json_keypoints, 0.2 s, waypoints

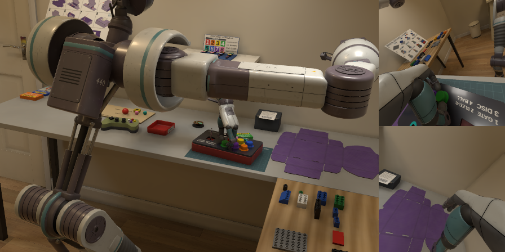R 714 -635 282, 0 1 -100, 99 -16 0, 119, tips 21 -14 152, 30 130 154, 6 130 155. L 569 -212 50, 1 0 -100, 64 77 1, 21, tips 25 -29 133, 26 -86 135, 9 -54 82. Base. Camera -881 -785 729, 83 43 -36, 48 -88 5
{"right": {"points": [713.8, -635.2, 402.3, 645.0, -623.3, 282.4, 782.2, -645.9, 282.1], "thumb": [21.3, -13.6, 151.9], "index": [29.9, 129.6, 153.6], "middle": [5.8, 130.3, 154.5]}, "left": {"points": [568.3, -212.0, 170.0, 581.9, -196.0, 50.1, 556.0, -227.4, 49.9], "thumb": [24.6, -29.2, 132.9], "index": [25.8, -86.2, 134.7], "middle": [8.9, -54.4, 82.0]}, "base": [0.0, 0.0, 0.000]}

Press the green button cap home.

{"right": {"thumb": [21.2, -13.5, 151.9]}, "left": {"points": [568.3, -212.1, 170.0, 581.7, -196.3, 50.1, 556.1, -227.3, 49.9], "thumb": [24.7, -28.7, 132.9], "index": [25.0, -86.5, 135.3], "middle": [8.9, -53.4, 91.0]}, "base": [-0.1, 0.1, 0.000]}
